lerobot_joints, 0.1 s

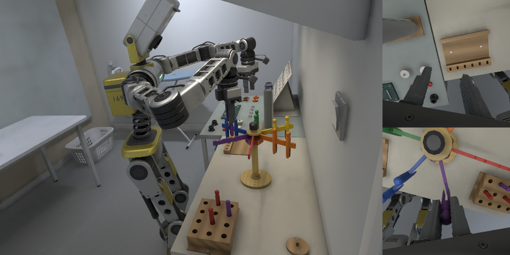R joints 89 63 -73 116 -83 105 42, 380 -265 289, 0 -1 -100, 22 -98 1, 14. L joints 97 22 -87 76 94 -97 -168, 517 98 282, 1 0 -100, -66 -75 0, 45. Torso joints 466. Base. Camera 301 -1077 628, -7 91 -40, 99 2 -13
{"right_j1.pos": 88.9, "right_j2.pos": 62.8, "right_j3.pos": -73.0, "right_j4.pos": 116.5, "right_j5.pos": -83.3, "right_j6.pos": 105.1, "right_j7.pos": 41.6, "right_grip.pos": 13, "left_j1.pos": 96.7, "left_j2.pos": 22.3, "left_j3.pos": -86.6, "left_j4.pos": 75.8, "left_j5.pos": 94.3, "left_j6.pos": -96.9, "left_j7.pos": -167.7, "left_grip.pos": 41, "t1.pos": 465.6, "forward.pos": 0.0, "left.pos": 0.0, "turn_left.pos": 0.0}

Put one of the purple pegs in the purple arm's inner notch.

{"right_j1.pos": 87.2, "right_j2.pos": 63.6, "right_j3.pos": -73.5, "right_j4.pos": 117.2, "right_j5.pos": -84.8, "right_j6.pos": 103.0, "right_j7.pos": 40.6, "right_grip.pos": 0, "left_j1.pos": 96.7, "left_j2.pos": 22.4, "left_j3.pos": -86.6, "left_j4.pos": 75.8, "left_j5.pos": 94.3, "left_j6.pos": -96.9, "left_j7.pos": -167.7, "left_grip.pos": 41, "t1.pos": 465.6, "forward.pos": 0.0, "left.pos": 0.0, "turn_left.pos": 0.0}
